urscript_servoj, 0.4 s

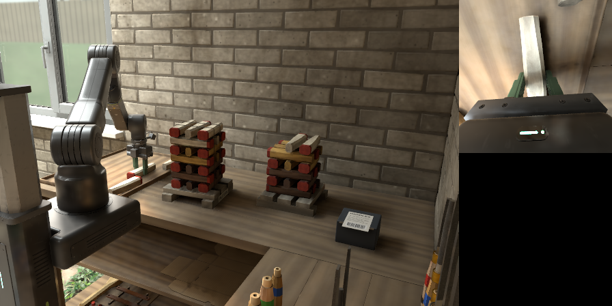R joints -31 67 67 0 47 30, 609 258 26, 0 0 -100, 3 -100 0, 39. Torso joints 518. Base. Camera -689 -893 625, 84 45 -29, 48 -88 1
servoj([-0.5469, 1.1618, 1.1671, 0.0005, 0.8153, 0.5172])
rq_move(164)
set_torso([0.518])
set_base([0.000, 0.000, 0.0000])

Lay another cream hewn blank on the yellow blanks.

servoj([-0.5417, 1.0649, 1.1854, 0.0008, 0.8935, 0.5119])
rq_move(194)
set_base([0.000, 0.000, 0.0002])
